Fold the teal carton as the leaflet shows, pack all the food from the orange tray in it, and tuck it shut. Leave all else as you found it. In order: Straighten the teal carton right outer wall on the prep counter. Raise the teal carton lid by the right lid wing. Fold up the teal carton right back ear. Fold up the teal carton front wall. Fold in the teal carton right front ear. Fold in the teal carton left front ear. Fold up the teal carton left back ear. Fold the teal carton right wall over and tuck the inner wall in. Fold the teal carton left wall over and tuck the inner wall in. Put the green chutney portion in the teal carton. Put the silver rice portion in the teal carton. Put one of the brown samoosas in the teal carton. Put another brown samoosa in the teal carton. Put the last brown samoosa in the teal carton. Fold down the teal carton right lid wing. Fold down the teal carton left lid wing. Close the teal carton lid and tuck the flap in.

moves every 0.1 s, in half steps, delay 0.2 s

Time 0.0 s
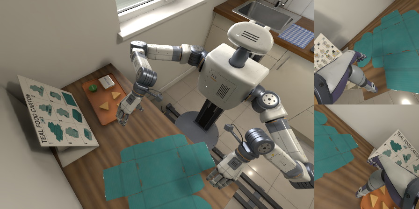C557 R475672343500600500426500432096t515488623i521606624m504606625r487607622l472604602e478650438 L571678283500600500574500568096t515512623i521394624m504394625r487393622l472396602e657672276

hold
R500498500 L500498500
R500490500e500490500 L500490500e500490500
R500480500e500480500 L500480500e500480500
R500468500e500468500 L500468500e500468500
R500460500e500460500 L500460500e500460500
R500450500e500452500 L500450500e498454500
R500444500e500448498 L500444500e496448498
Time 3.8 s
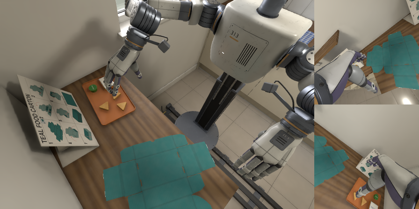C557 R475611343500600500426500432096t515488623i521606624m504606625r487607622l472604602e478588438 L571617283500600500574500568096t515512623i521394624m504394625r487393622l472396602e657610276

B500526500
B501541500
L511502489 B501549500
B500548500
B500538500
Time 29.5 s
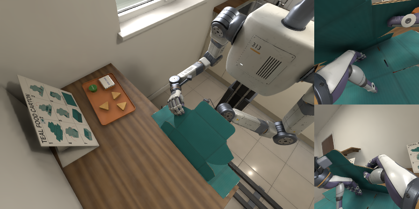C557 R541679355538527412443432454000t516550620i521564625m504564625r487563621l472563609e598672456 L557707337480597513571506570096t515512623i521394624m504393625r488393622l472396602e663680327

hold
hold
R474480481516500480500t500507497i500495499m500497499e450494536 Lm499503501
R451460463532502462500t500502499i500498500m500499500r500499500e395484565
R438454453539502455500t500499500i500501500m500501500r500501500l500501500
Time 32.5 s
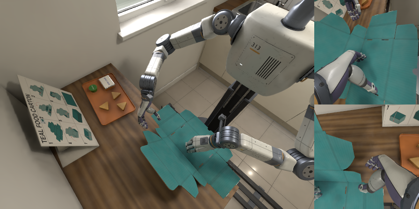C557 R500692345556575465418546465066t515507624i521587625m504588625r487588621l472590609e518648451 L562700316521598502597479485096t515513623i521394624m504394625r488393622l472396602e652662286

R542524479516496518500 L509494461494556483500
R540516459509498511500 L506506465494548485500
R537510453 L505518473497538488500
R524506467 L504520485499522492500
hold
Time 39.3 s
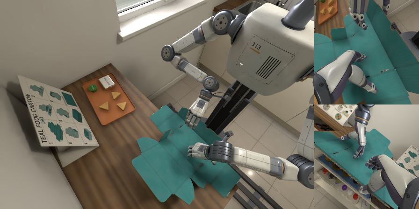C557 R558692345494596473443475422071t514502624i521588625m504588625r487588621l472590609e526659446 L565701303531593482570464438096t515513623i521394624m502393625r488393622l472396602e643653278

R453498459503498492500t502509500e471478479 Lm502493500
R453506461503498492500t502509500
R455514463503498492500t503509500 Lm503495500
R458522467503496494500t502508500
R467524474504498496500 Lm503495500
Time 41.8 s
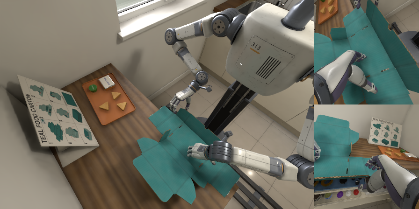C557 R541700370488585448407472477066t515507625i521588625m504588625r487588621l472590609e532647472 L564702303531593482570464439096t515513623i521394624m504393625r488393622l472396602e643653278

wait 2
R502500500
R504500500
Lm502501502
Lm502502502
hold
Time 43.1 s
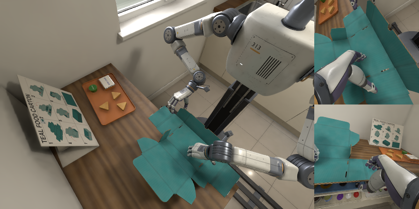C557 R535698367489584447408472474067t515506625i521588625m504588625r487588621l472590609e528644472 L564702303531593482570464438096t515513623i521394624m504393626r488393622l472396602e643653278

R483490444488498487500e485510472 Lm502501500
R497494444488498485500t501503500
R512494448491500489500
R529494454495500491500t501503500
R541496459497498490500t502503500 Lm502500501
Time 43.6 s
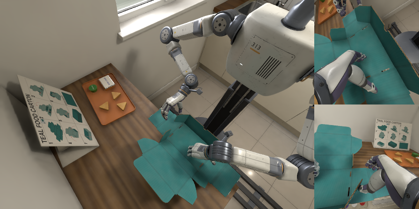C557 R528694354497580441407476473069t514504624i521588625m504588625r487588621l472590609e524645466 L564702303532593482570464438096t515513623i521394624m504394625r488393622l472396602e643653278

R549502468499496490500
R554510476501494490500e511526475 Lm501499502
R555516486503496488500t502500500e514524478
R554522494505498487500t502499500e516524484
R551528504505500487500t502498500e521524493
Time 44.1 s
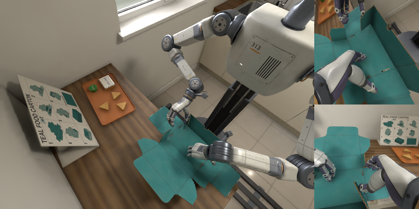C557 R536694346504579438406482472064t514509624i521588625m504588625r487588621l472590609e527653459 L564702303532593482570464438096t515513623i521394624m505395625r488393622l472396602e643653278

R545532509503500490500t501497500e520518500 Lm501498500
R529522507503500492500e514510502
R512510503502500496500t500497500e506504501
Rt500496500 Lm501498501
Rt499496500 Lm501498501
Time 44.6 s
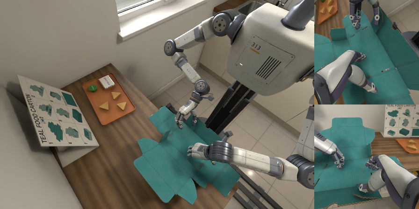C557 R549700346513579441405493470064t516509624i521588625m504588625r487588621l472590609e531658457 L564702303532593482570464438096t515513623i521394624m504394625r488393622l472396602e643653278

Rt499496500
R492494501500500504500t499484499i500510500m500510500r500510500l500509496 Lm501497500
R482480502497498508500t499474496i500518499m500519500r500519500l500514494
R482458504499492512500t499474494
R495436507505484509500t499482494 Lm500497500
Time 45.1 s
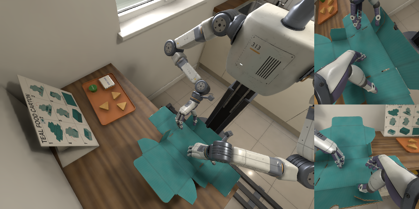C557 R549700346513580441405493470071t516505625i521591625m504590625r487591622l473592608e531658457 L564702303532593482570464438096t515513623i521394624m504395626r488393622l472396602e643653278

R513442505513472509500t499494497l499504498
R529474503521458512500t499501500e458468489
R538504500526448515500t500508504e457470479
R542516499528446515500t500508504 Lm501496501
R542522497528446515500
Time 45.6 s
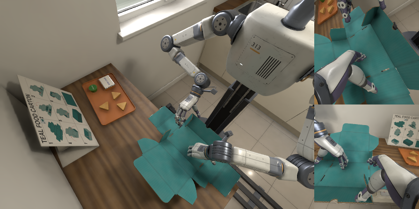C557 R549689348514583447411488457096t515479619i521606624m504606625r487607621l472603603e524651457 L565702303532593482570464438096t515513623i521394624m504394625r488393622l472396602e643653278

R539528493530446515500
R531542486530450515500 Lm501496500
R518556480528458517500
R499546472533472510500e476502418
R473508463544490497500 Lm501496500
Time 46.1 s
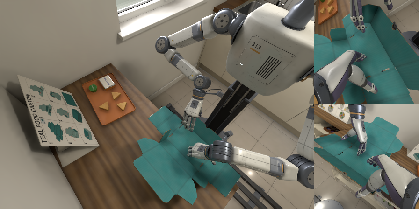C557 R560696348520596480444494417096t515487623i521606624m504606625r487607621l472604602e517648447 L565702303532593482570464438096t515513623i521394624m504394626r488393622l472396602e643653278

R459480460551504486500
R460482468550512482500
R467496476546512481500
R469504479540510481500t500502501
R474504481532506484500
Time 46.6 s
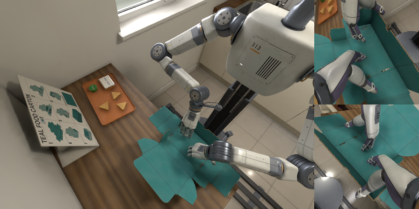C557 R555699342524596516453526416096t515486622i521606624m504606625r487607621l472604602e510646426 L564702303532593482570464438096t515513623i521394624m504394625r488393622l472396602e643653278

R482504486523504489500t499503501 Lm501496500
R489506491513502492500
R494514497t499503501 Lm501495500
R498516498
Rt500503501
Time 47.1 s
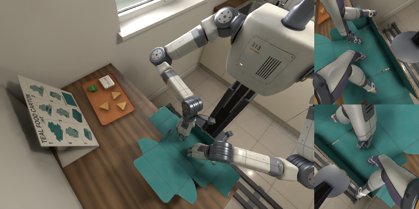C557 R551699339537585537454552428096t515487623i521606624m504606625r487607621l472604602e509644415 L565702303532593482570464438096t515513623i521394624m504394625r488393622l472396602e643653278

R500514502t500504501m499503500
Rt500505501m499504500
Rt500505502r501501500
Rt500505502m499505500
Rm499506500 Lm501496499
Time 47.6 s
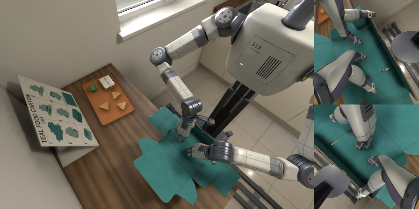C557 R550700339536586537453551428096t515487622i521606624m504603625r487606622l472604602e509644415 L565702303532593481570464438096t515513623i521394624m504394625r488393622l472396602e643653278

R500512504504500498500m499507500r501502500
Rt500506502 L505508495499498494500t500494501i500505501m501504500r500506500l500504502
Rt500507502m499507500 L516488484502488498500t500488502i500512501m500513501r500512500l500509505
Rm499508500 L527468473506476503500t500485501i500514501m500514501r500512500
Rr501502499 L530466466509460511500t500487500i500511500m500512500r500512500l501506503
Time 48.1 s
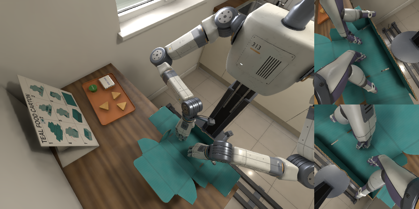C557 R551700339536586537453551428096t515487623i521606624m504604625r488607622l472604602e509644415 L565702303532593482570464439096t515511623i521396625m504393624r488395622l472397603e643653278

Rm499509499 L532484468514450516500t500497500i500501500m500501500r500506500l501505502
Rm499510498r500500499 L531500470514444518500t501483500i500509500m500506500r500505500l500506502
Rr499499500 L529504470514444518500t500494500i500501500m500501500
Rt501504501m499511498 L529504470514444518500t501482499i500508500m500505500
L531504470514444518500t500507500i500498500m500502500
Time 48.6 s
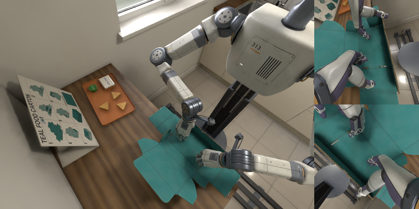C557 R551700339536586537453551428096t515489623i521606624m504604626r488608621l472604602e509644415 L572697297526597500590476463069t515493625i521411626m504408625r488411622l473408608e661652276

L531504470514444518500
Rt501503501m500512498 L529506472514444518500t499511500
R498514502 L529506472514444520500
L531506474514444520500
Rm500513498 L531506474514444518500
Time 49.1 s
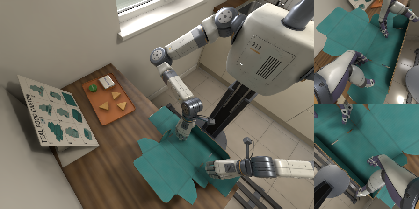C557 R551700339536586537453551428096t515489623i521606624m504604625r487607621l472604602e509644415 L579698291505598520599494508065t515492625i521413626m504412625r488412622l472411609e683650281

Rt501504501 L533506476516444518500
Rm499514498 L536506482516444518500e565512573
L544506495514448516500e565518589
Rm499515497 L554506528509464511500e565510591
L553504560505482505500e560500584
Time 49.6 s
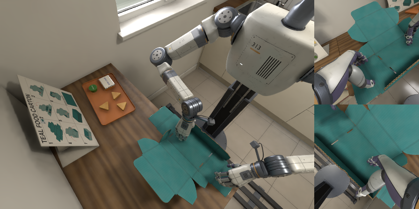C557 R551700339536586537453551428096t515489623i521606624m504604625r487607621l472604602e509644415 L586698286479594528587505549066t515494625i521413626m504412625r488412622l472411609e701649292

Rt501503500m500516497 L514502571500494502500e522520568
L471502558
Rm500516497 L450502518502498500500
Rt500501500 L455502481506496501500
L459502460506496501500
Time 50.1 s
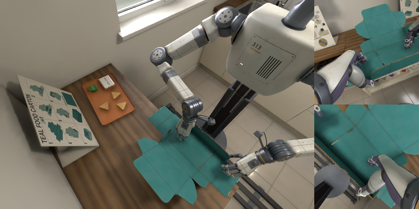C557 R551700339536586537453551428096t516491623i521606624m504605625r487607621l472604602e509644415 L593698298466590526573508567066t515494625i521413626m504412625r488412622l472411609e709655311

Rt499501500m499517496 L456502465508494503500
Rm499517496 L449500476509492505500
Rt499498500m500517496 L444500486511490507500t501498500
Rt499496500 L445502498513490509500t501497500
Rt500498500 L449504508513490511500t502497500
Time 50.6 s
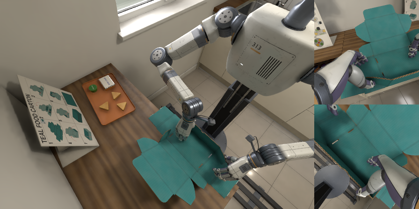C557 R551700338536586537453550428096t516492623i521606624m503605625r487607621l472604602e509644415 L582698292463588530570506571068t514496624i521413626m504412625r488412622l472411609e699662308

Rt500499500 L452504522515494508500t502497500
L455506531516500502500t502497500
L460508541520508496500
L467510548519514492500t502498500
L474510551513522486500
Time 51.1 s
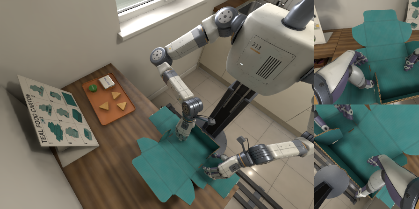C557 R551699339536586536453550428096t515487623i521606624m504606625r487607621l472604602e509644415 L570698296456581538566501575066t514493624i521413626m504412625r488412622l472411609e688669312

L480508555506530481500t502500500
Rt499502500 L490508552501534478500t502501500
Rt499503500 L497506541500530482500t502502500
L498504504500506496500t501503500
Rt499503501 L498492470501482512500
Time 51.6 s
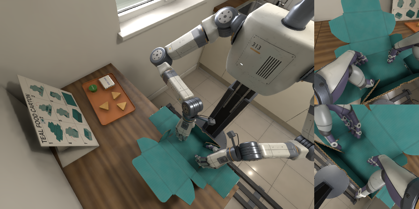C557 R551699339536586536453550428096t515487622i521606624m504606625r487607621l472604602e509644415 L565700310475582552579486560064t515491624i521413626m504412625r488412622l472411609e678670305

Rt500504501 L502458464502476514500t500503500
Rt500505501 L505424475501486506500
L513418470501488490500t499502500
Rt500503500m501516497 L520438451499482476500t499502500
L530468432500472466500t499500500
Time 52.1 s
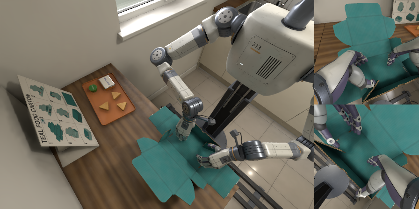C557 R551699339536586536453550428096t515490623i521606624m504607625r487607621l472604602e509644415 L566693307470581551576488564066t516493624i521413626m504412625r488412622l472411609e679669305

Rt499501500 L535492419499468460500
Rt499502501 L532514412500468462500
Rm500516497 L519528407498472466500
Rt500502501 L501546409499482476500
L484560415499492488500
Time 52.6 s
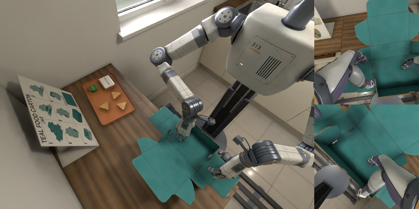C557 R551699339536586536453550428096t515491623i521606624m504607625r487607621l472604602e509644415 L573686291482587545554471579067t515494624i521413626m504412625r488412622l472411609e673666296

L468566431500498496500
Rt500502500 L456562449
Rt500502500 L444544484
L442528517
L460510523
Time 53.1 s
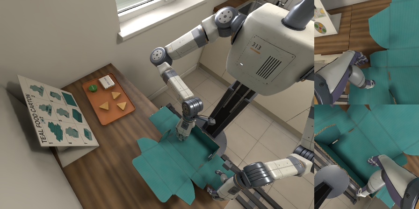C557 R551699339536586536453550428096t515491623i521606624m504607626r487607621l472604602e509644415 L570699273488589543544466583067t515494624i521413626m504412625r488412622l472411609e666665292

L481504512
Rm500516496
hold
hold
hold
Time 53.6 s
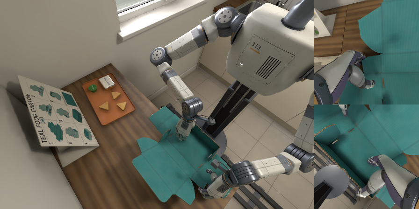C557 R551699339536586536453550427096t516491623i521606624m504606626r487607621l472604602e509644415 L562702276488590543544466583067t515494624i521412626m504412625r488412622l472411609e659667294

hold
L496504496
hold
L496504496
Rm500516496
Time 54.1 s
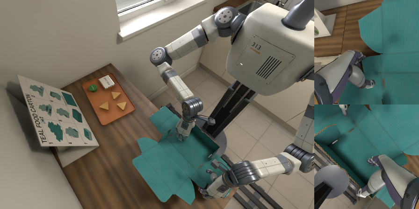C557 R551699339536586536453550428096t516491623i521606624m504606625r487607621l472604602e509644415 L562702276488589543544466583067t515494624i521412626m504412625r488412622l472411609e659667294

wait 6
L508488503498506498500
L520472512496514498500
L529464525494516497500
L530466537494514499500
L521470546498512498500
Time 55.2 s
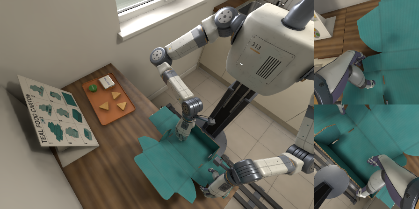C557 R551699339536586536453550428096t516491623i521606624m504606625r487607621l472604602e509644415 L565699277491590542548468581067t515494624i521412626m504412625r488412622l472411609e660667293

L508472549504510498500i500502500
L489476548506506497500
Rm500516496 L473478543508502499500
L462486539508500501500i501502499
L456494537i501502499e459506507
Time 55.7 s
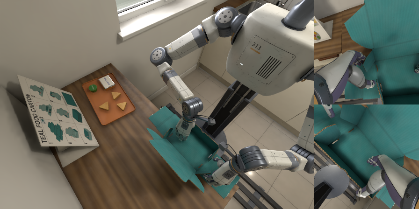C557 R551699339536586536453550428096t515491623i521606624m504606625r487607621l472604602e509644415 L568691289495591542554467578067t515494624i520412626m504412625r488412622l472411609e663666293

L453508532500498502500
L451520528496496504500
L452530522495494505500i501501501
L455534515492492503500
L461538507492490501500i501500501
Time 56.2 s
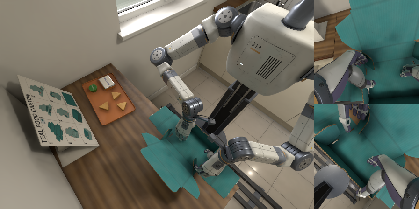C557 R551699339536586536453550428096t516491623i521606624m504607625r487607621l472604602e509644415 L558692297492590543553467578066t515494624i521414625m504412625r488412622l472411609e654669296

L468534502494492501500
L492510499498498500500i500499500
L516474496504506500500i500498500
L524434495504508502500
L516412500501508508500
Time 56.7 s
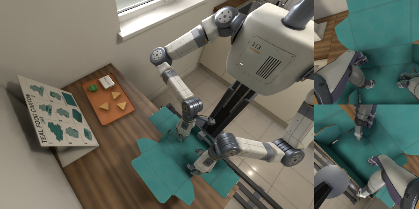C557 R551699339536586536453550428096t516491623i521606624m504607625r487607621l472604602e509644415 L552697299489592539550471582066t515494624i522414626m504412625r488412622l472411609e649671300

L515432522492516521500i500499500
Rm501516497 L519466544488522534500
L517494538489518527500
L508500517i499500500
hold
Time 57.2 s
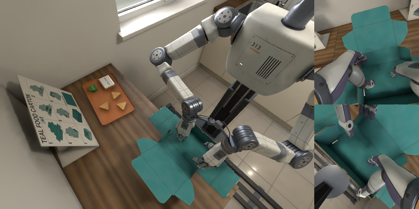C557 R551699339536586536453550428096t516491623i521606624m504606625r487607621l472604602e509644415 L557683304480591537563484576067t515494624i522413626m504412625r488412622l472411609e656670298

hold
hold
hold
hold
hold
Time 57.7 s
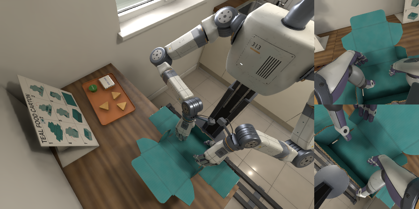C557 R550699339536586536453550428096t516491623i521606624m504606625r487607621l472604602e509644415 L557683305478591536565486575067t515494624i521413626m504412625r488412622l472411609e660670299

hold
Rt499501500
hold
Rm500516496 Lt500499500
Lt510493501i502490498m500496501r500499500
Lt539471496i505471492m500477500r499488500l499496499
Lt552445480i510454480m501456493r495467494l492486494
Lt537431465i511458475m502442475r492457485l486477486
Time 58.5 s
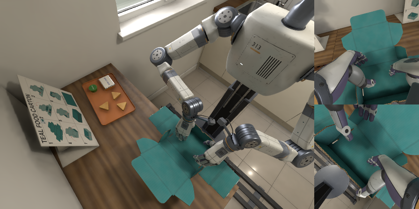C557 R551699339536586536453550428096t515491623i521606624m504606625r487607621l472604602e509644415 L557683305478591536565486575068t522490625i522406625m504409626r488411622l472410609e660670299

Lt515448468i508476480m502461478r491457474l483474478
Lt501472481i504489487m501480483r495476481l487482483
Lt498491493i501494492m500492491r497487487
Lt497495498m500495494r499495494l496495493
Lt498497498l498496494
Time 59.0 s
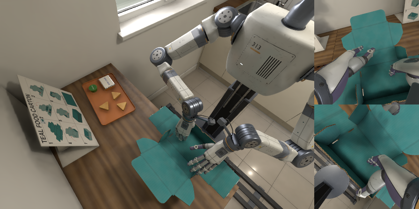C557 R551699339536586536453550428096t515491623i521606624m504606625r487607621l472604602e509644415 L557682305478591536565486575049t571416589i534359599m506346602r478356598l453381589e660670299

Rt499504501i500498501m500513497r500497500l500498501 L498502496500508500500i499504505m500508509r501509510l501504504
R496516500507498493500m500512497 L500504496502528502500i499509509m500512513r501510511l502507507
R494516497507496491500i500498501 L501504494502546502500m500511511
R494514497507498491500m500511498 L503506494502556502500i499509507m500514511r501506504l501505504
L501504494502558504500i498517511m500519513r501505503l501505503
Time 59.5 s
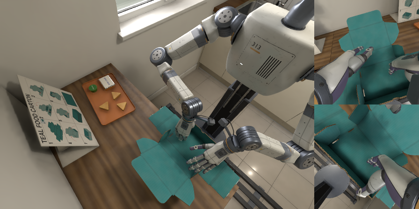C557 R550699338536585537454551428096t515492623i521604625m504606625r488604621l472602603e509644415 L558683305481590539573486567039t568412587i533363604m506353609r478364607l453386593e661669297

R498514502 L502506496502558504500i497521512m500524513r501506503l501505503
L502504496502558504500i498511506m500512506r501507503l502506503
L502504496502556504500i498511505m500512505r501508503l502507502
Rm500513499 L502504496504556504500r502514505l503511503
L502506496504558504500i500502501m500502501r500499499l499498498
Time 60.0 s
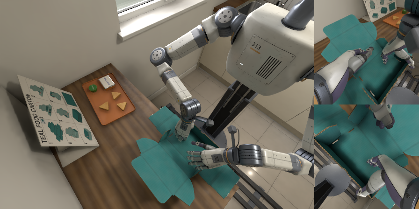C557 R550699338538584538455553428096t515493623i521604625m504604625r488604621l472602603e509644414 L559684305499589545595487528016t568412587i530385617m506378625r480375616l456396601e662662287

L501510494506556503500t498499499i500504501m500505502r500504501l501503501
L503516488515552508500t496497499i499507502m500509502r501508503l502507503
Rm500513498 L506520481525548511500t495496498
L507524475532546514500t499498499i500499499m500497499r501505502l501503501
L505524475534546516500t504503501
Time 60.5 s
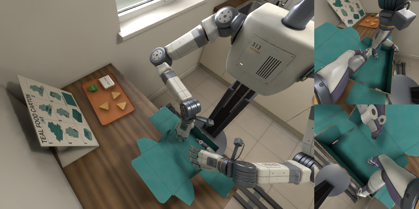C557 R550699338538584538455553428096t515493623i521604625m504604625r488604621l472602603e509644414 L561686304518586547597493477003t566410586i528395621m506390629r482389621l459407605e656658281

Rm501513498 L503526475536544516500
L503528475534542514500
Rt500502501 L501536476527534511500
L499542478519526508500
L496546482
